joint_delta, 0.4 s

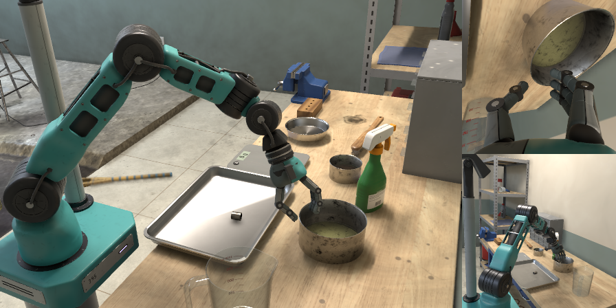R joints -35 37 92 27 29 -18, 569 233 106, 47 -16 -87, 74 60 30, 33, tips 0 -24 122, 19 23 123, 0 24 123, -19 23 123. Camera 811 -592 704, -40 79 -47, 90 43 -4

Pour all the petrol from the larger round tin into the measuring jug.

R501542530484436535488t500506500i500493500m500493500r500494500
